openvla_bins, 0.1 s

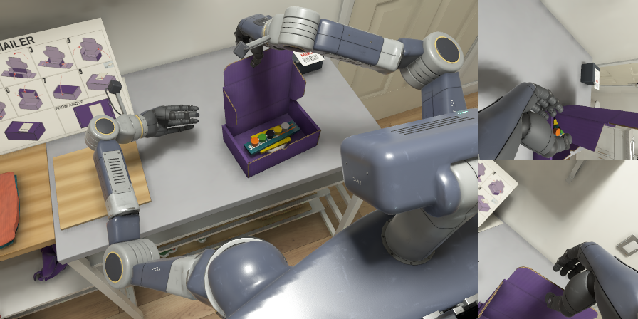R 22 -253 910, -10 35 93, -47 -84 27, 37, tips 15 21 124, 21 73 126, 4 73 125, -12 74 122, -27 76 109. L -120 -122 989, 99 -8 6, 8 28 -96, 38, tips 15 -20 124, 21 -73 125, 4 -74 125, -13 -74 122, -27 -76 109. Base. Camera 1715, -2 -56 -83

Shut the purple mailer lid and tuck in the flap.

128 130 132 128 128 128 100 128 128 128 128 128 128 128 128 128 128 128 128 128 128 128 128 128 128 128 128 128 102 128 128 128 128 128 128 128 128 128 128 128 128 128 128 128 128 128 128
